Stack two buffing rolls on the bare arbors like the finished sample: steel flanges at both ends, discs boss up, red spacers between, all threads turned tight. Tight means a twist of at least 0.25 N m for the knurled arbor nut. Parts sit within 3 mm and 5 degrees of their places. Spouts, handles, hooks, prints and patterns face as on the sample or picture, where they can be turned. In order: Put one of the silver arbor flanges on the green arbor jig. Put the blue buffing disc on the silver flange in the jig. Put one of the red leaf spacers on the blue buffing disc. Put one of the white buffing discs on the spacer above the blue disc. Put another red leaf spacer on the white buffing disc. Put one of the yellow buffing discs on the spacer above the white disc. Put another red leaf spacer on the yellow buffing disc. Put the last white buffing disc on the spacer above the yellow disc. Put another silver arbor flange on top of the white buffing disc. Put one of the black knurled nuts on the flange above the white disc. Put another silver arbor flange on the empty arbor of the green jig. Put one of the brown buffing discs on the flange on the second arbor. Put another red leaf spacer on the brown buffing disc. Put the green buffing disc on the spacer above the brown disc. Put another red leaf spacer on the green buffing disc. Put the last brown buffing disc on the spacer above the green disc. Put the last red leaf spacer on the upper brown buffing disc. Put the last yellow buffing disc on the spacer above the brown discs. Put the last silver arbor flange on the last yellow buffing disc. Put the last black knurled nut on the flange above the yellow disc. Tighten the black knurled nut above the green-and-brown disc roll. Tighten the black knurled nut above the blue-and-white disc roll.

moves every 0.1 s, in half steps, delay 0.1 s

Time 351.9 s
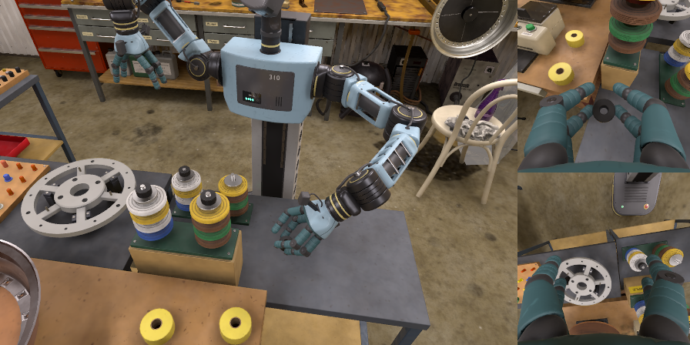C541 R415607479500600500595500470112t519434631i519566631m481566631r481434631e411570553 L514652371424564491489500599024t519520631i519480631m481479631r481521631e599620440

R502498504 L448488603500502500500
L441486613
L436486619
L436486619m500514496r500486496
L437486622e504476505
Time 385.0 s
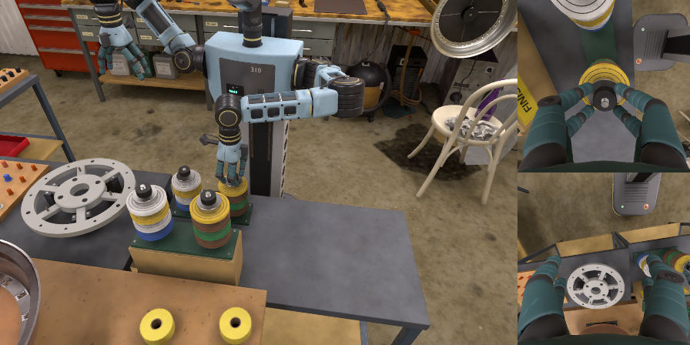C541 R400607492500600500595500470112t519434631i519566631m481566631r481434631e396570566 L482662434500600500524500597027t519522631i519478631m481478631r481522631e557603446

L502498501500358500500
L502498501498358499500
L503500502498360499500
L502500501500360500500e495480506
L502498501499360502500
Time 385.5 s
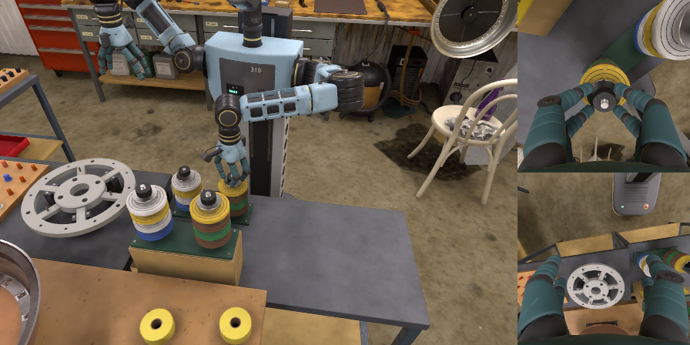C541 R400607492500600500595500470112t519434631i519566631m481566631r481434631e396570566 L482662434501600500421500562027t519522631i519478631m481478631r481522631e556599448

L502498501499358502500
L503498502500358500500
L503500502500358500500e493478510
L502498501500360500500
L502498501500360500500
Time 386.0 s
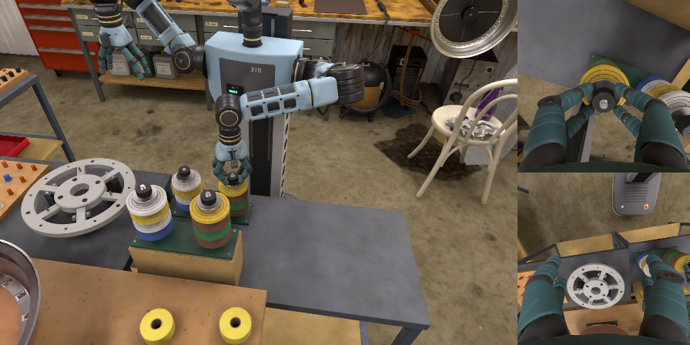C541 R400607492500600500595500470112t519434631i519566631m481566631r481434631e396570566 L482662434500600500407500463027t519522631i519478631m481478631r481522631e556594450

L500498503500360500500
L502498501500360500500
L503500502500360500500t500494500i500505500m500505500r500495500e488472513
L502498501500360500500t500495500r500496500
L503500502500362500500t500491497i500513496m500513496r500487496
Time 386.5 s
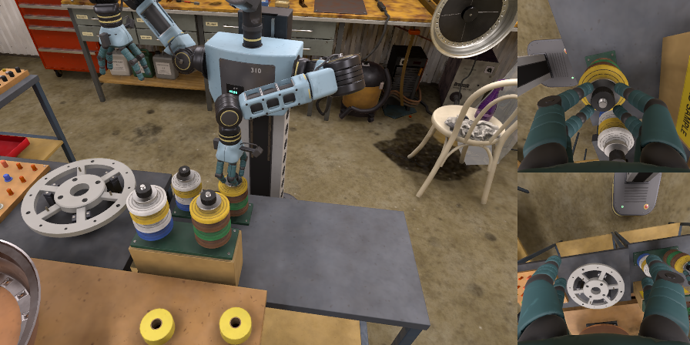C541 R400607492500600500595500470112t519434631i519566631m481566631r481434631e397570566 L482662434500600500474500403026t519521631i519479631m481479631r481521631e555590451

L502498501500384500500t500496500i500504500m500504500r500496500
L502498501500416500500t500496501i500503501m500503501r500497501
L502498501500470500500t500503502i500496502m500497502r500500502
L502500501500520500500t500503500r500498501
L502500501500572500500t500495498i500505498m500506498r500495498
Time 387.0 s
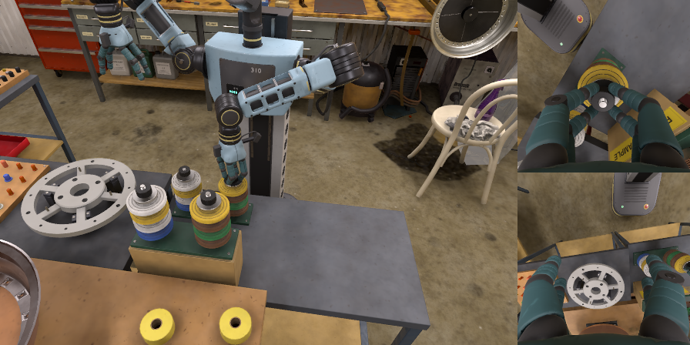C541 R400607492500600500595500470112t519434631i519566631m481566631r481434631e397570566 L482662434500600500548500412012t519514631i519486631m481485631r481514631e553586454

L502500501500606500500t500481492i500524488m500525488r500477488
L502500501500626500500t500471484i500539474m500539474r500464475e507522487
L502500501500632500500t500471481i500541468m500541468r500462469
L503498502500634500500t499473482i500540469m500539469r500464471
L503496500499634502500t498480487i500536473m500533474r500467474
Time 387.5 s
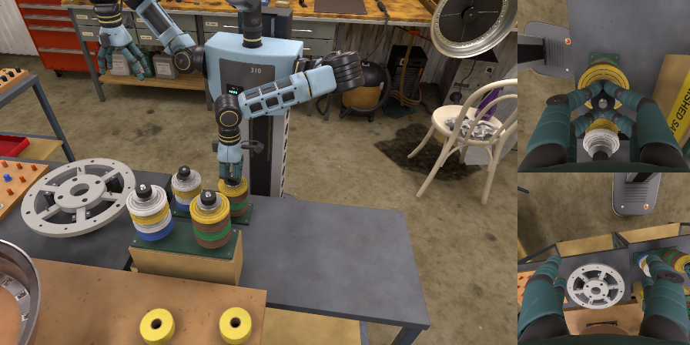C541 R400607492500600500595500470112t519434631i519566631m481566631r481434631e396570566 L482662434500600501469501405000t521502626i519492629m481494628r481506628e555591451

L503496500500634500500t498486491i500533476m500530477r500470477
L503496500500634500500t498488493i500530479m500528480r500472480
L503496500500634500500t498490494i500529481m500526482r500474482e503516492
L501496498499634502500t498491495i500527483m500524484r500475484
L501496498499634502500i500526484m500523485r500476485
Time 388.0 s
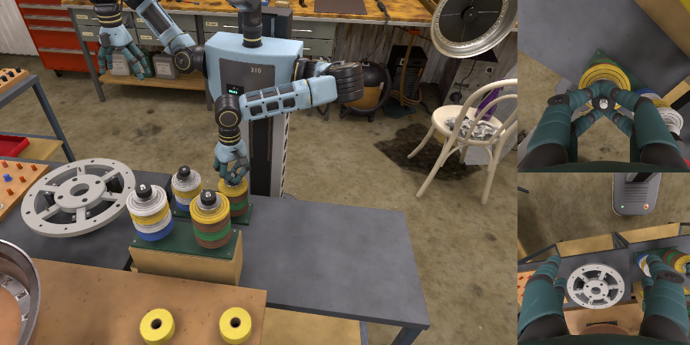C541 R400607492500600500595500470112t519434631i519566631m481566631r481434631e396570566 L482662434501600501406501465000t521501625i519492629m481494628r481507628e556596449

L501496498499634502500t498492496i500525485m500522486r500477486
L501496498500634500500i500524486m500521487
L501496498500630500500t498493496i500523486r500478487
L501496498500612500500i500522487m500519488r500479487e500510497
L501496498499590502500t498494497i500521488m500518489r500480488
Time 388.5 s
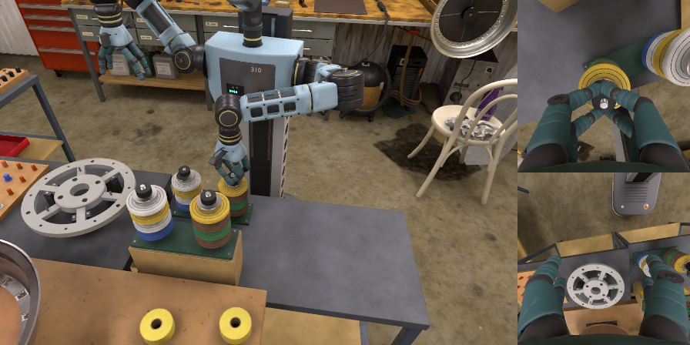C541 R400607492500600500595500470112t519434631i519566631m481566631r481434631e396570566 L482662434501600500419500558000t521501626i519491629m481494628r481508629e557600447

L500496500499576502500t498495497i500520489m500517490r500481489
L500496500499570502500
L500496500500568500500t497495498m500516491r500481490
L500496500500564500500
L500496500500546500500
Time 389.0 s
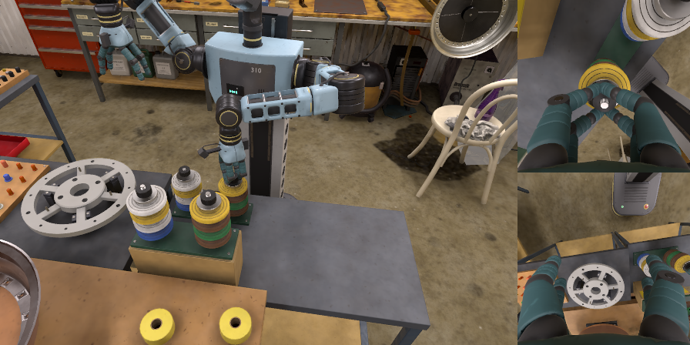C541 R400607492500600500595500470112t519434631i519566631m481566631r481434631e396570566 L482662434500600500465500594000t521501626i519491629m481495628r481509629e557602447

Lt497496498i500519490m500515491r500481490
L500498500499510502500t497497498i500517491m500513492r500483491
Lt497498499i500516492m500512493r500484492
Li500515493m500511494r500485493
L499496502500504500500
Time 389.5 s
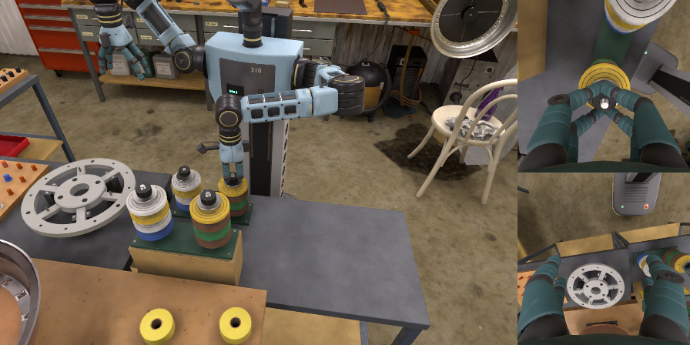C541 R400607492500600500595500470112t519434631i519566631m481566631r481434631e396570566 L482662434500600500485500599000t521501626i519491629m481495628r481509629e557603447

L499496502500518500500
L499498502500534500500t497499499i500514493m500510494r500485493
L500498503499546502500i500513493r500486493
L500498503499548502500t497499500i500513494m500509495r500487494
L500496503499536502500i500513493r500486493
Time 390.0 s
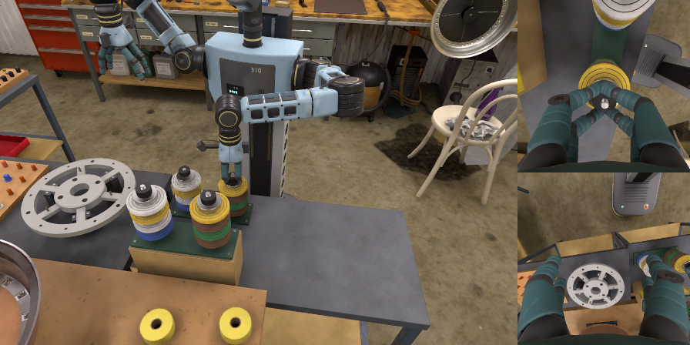C541 R400607492500600500595500470112t519434631i519566631m481566631r481434631e396570566 L482662434500600500506500600000t521502626i519491629m481495628r481510629e557603446

Li500514493m500511494r500485493
hold
Lt497500500i500512494m500509495r500487494
Lt497501500i500511495m500507496r500489495
L500498503500506500500t497502501i500509496m500505497r500490496
L500498503500514500500r500491496
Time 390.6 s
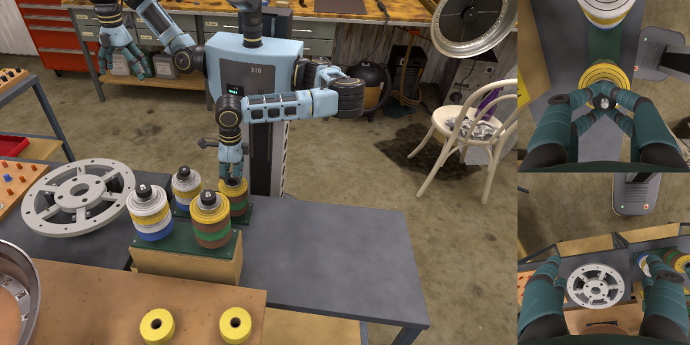C541 R400607492500600500595500470112t519434631i519566631m481566631r481434631e396570566 L482662434500600500514500599000t521502626i519491629m481495629r481510629e557604446

L500498503500526500500r500490496
L500498503499534502500e499494502
L500498503499536502500t498502501i500509496r500491496
Lt498506502i500504498m500500499r500495498
Lt498514503i500495500m500491501r500504500
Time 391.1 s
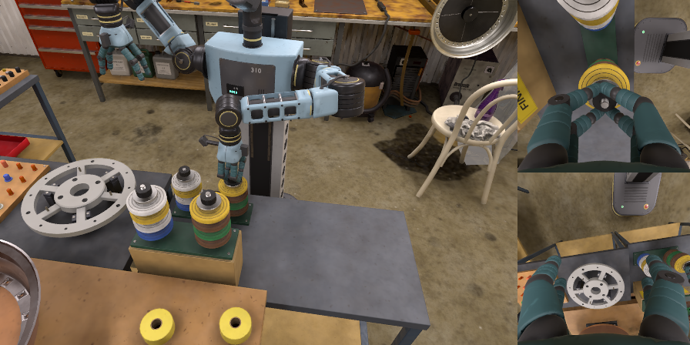C541 R400607492500600500595500470112t519434631i519566631m481566631r481434631e396570566 L482662434500600501533500595000t522501626i519491630m481495628r481510629e557603446

L500496503498502499500t498520505i500489502m500484503r500511502
L500496503498498499500t498522505i500487502m500483503r500511502
L502496504500496500500t497523505m500481503r500511501
L503498502499496502500m500491501r500506501
Lt499502500i500498500m500498500r500502500
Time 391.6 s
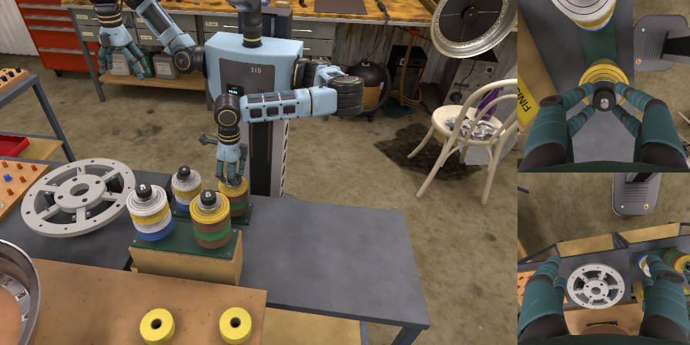C541 R400607492500600500595500470112t519434631i519566631m481566631r481434631e396570566 L482662434500600500532500595029t519524631i519479631m481478631r481522631e557603446

Lt500497500r500499500
Lt500496500
hold
Lm500501500
L503498502m500501500r500501500
L502486501500496500500m500499500
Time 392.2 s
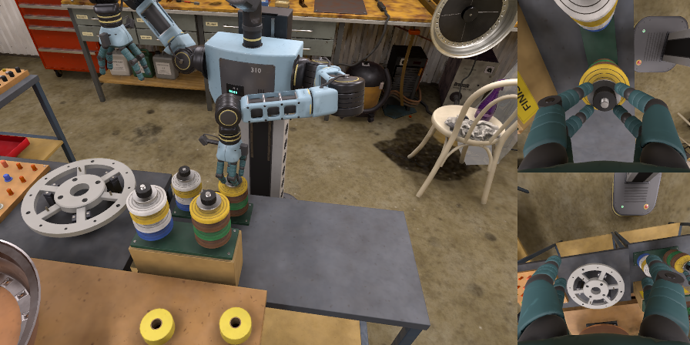C541 R400607492500600500595500470112t519434631i519566631m481566631r481434631e396570566 L482662434500600500531500595028t519522631i519478631m481478631r481522631e557603447

L502472501500492500500m500499500
L499452502500484500500
L498442503500480500500
L485450507500472500500
L473470507500466500500r500499500
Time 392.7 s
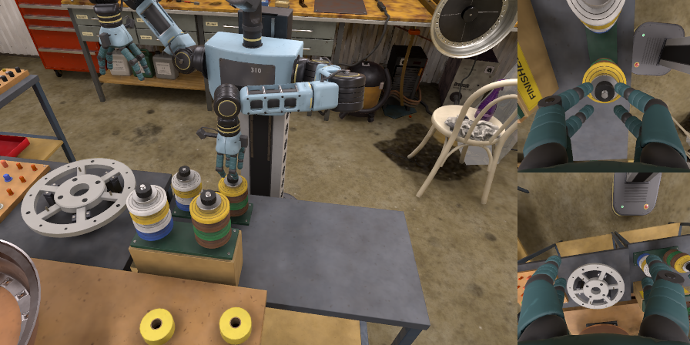C541 R400607492500600500595500470112t519434631i519566631m481566631r481434631e396570566 L481653434500600500520500598028t519522631i519478631m481477631r481523631e556599448

L457488508500458500500
L450496508500454500500
L447500509500452500500
L447500511500452500500
L447500511499452502500
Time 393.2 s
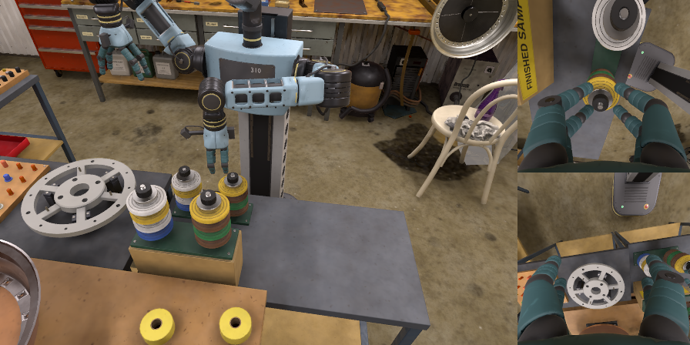C541 R400607492500600500595500470112t519434631i519566631m481566631r481434631e397570566 L470652436501600500487500599028t519522631i519478631m481477631r481522631e546598448

L447498511499452502500
L449498510499452502500
L449500510499452502500
L449500510499452502500
L446500510499452502500
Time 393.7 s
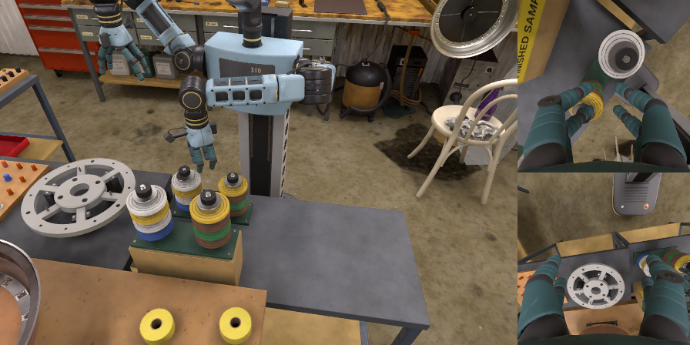C541 R400607492500600500595500470112t519434631i519566631m481566631r481434631e397570566 L459652438500600500453500588028t519522631i519478631m481477631r481522631e534597450

L447498509499452502500
L449500510499452502500
L454502509499456502500
L461508509500460500500
L475526507500468500500
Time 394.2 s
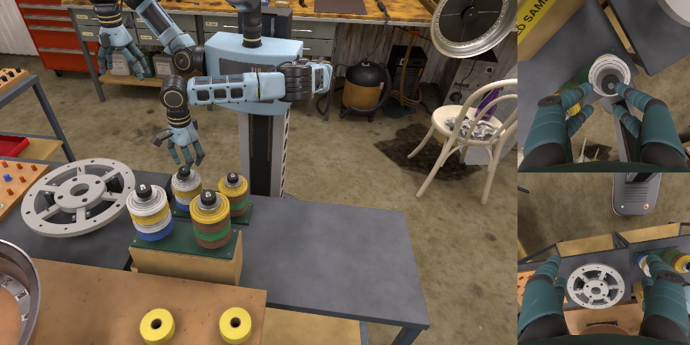C541 R400607492500600500595500470112t519434631i519566631m481566631r481434631e397570566 L447652439500600500426500567028t519522631i519478631m481477631r481522631e523598454

L489542505499474502500e483510503
L499546502499480502500
L503536502499486502500
hold
hold
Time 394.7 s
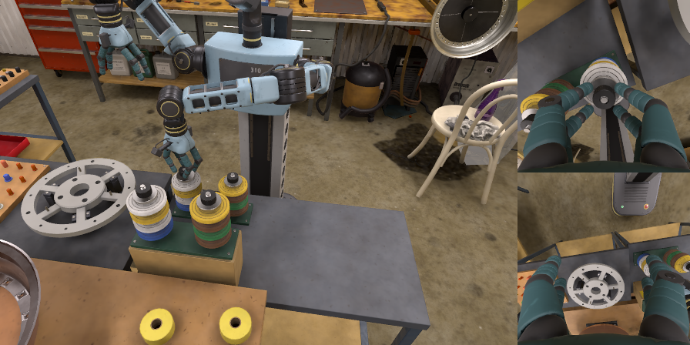C541 R400607492500600500595500470112t519434631i519566631m481566631r481434631e397570566 L446660440500600500417500556028t519522631i519478631m481477631r481522631e521600455

hold
L503500500
hold
L503500500500496500500m500501500
L503498502500480500500
L503498502500456500500
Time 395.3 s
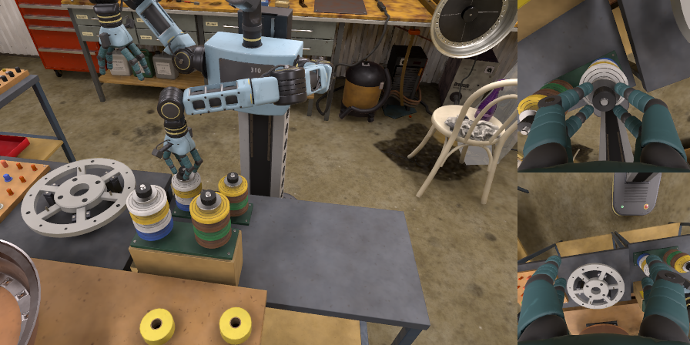C541 R400607492500600500595500470112t519434631i519566631m481566631r481434631e397570566 L446660440500600500416500554028t519522631i519478631m481477631r481522631e521600455

L503498502500422500500
L502500501500392500500
L502500501500374500500
L502498501500366500500
L503498502500366500500
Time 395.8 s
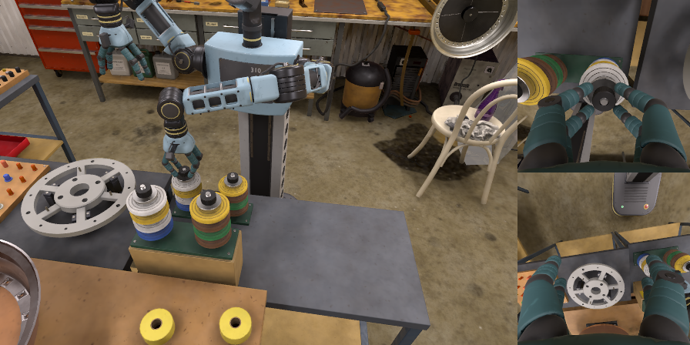C541 R400607492500600500595500470112t519434631i519566631m481566631r481434631e397570566 L446660440500600500400500501028t519522631i519478631m481478631r481522631e520599455

L503498502500364500500e493480513
L502500501500364500500
L502498501500364500500
L502498501500366500500
L504498501500366500500
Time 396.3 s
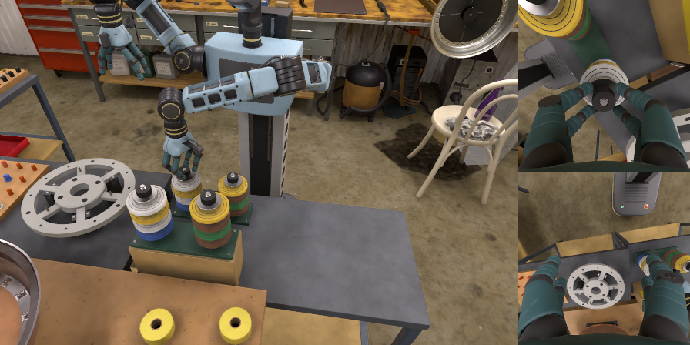C541 R400607492500600500595500470112t519434631i519566631m481566631r481434631e397570566 L446660440500600500446500416028t519522631i519478631m481478631r481522631e519595458

L504500501498366499500
L504500501498364499500
L502500501500364500500
L502498501499364502500t500494500i500506500m500506500r500494500
L502498501500364500500t500496499i500505499m500505499r500495499
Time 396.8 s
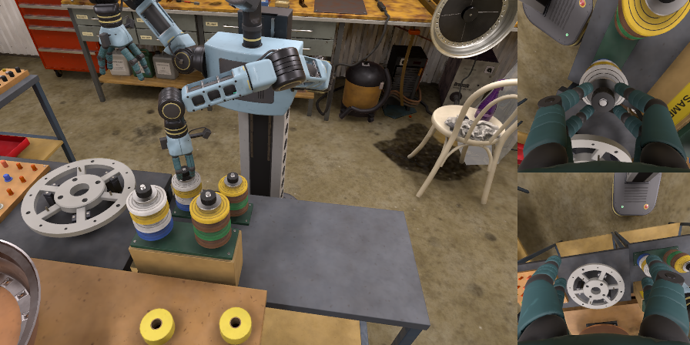C541 R400607492500600500595500470112t519434631i519566631m481566631r481434631e397570566 L446660440500600500541500409028t519522631i519478631m481478631r481522631e518591460

L503498502500370500500t500487495i500521492m500520492r500479492e492490511
L502498501500390500500t500495500i500505500m500505500r500495500
L503500502499420502500t500498501i500502501r500498501
L504500501499470502500t500497500i500506499m500506499r500495499
L503500500500520500500t500482491i500525486m500526486r500475486
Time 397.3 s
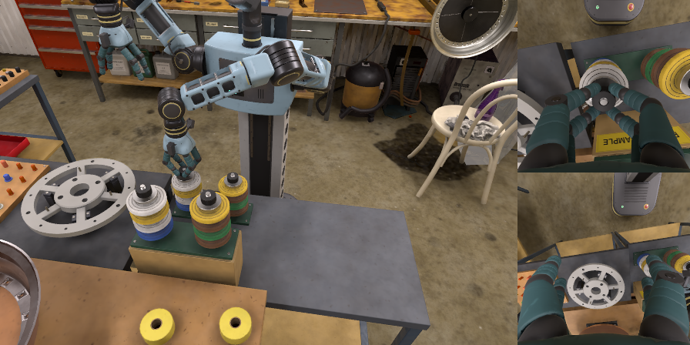C541 R400607492500600500595500470112t519434631i519566631m481566631r481434631e397570566 L446660440500600500597500477010t519514631i519488630m481486630r481512630e517588463

L503500500500574500500t500473484i500537473m500539472r500462473
L503500500500610500500t500474483i500539469m500539469r500461469
L504498501500632500500t499478486i500537471m500534473r500464472
L504498501500638500500t498480488i500535473m500531475r500467474
L504498501500640500500t498483490i500533476m500529478r500468477
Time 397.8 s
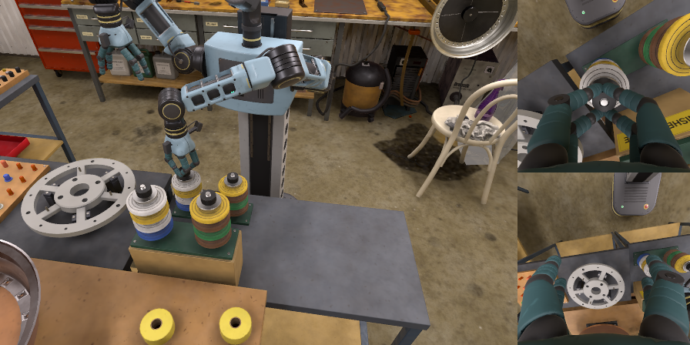C541 R400607492500600500595500470112t519434631i519566631m481566631r481434631e397570566 L445661440500600500566500425000t520505626i519492628m481495627r481506628e518592460

L504500501500642500500t498484491i500531478m500528480r500470479
L504500501500642500500t498485492i500530480m500526482r500471481
L504500498500642500500t498486493i500529482m500525484r500472482
L504500498500640500500i500528483m500524484r500473483
L504500498500640500500t498487493i500527483m500524485r500474484
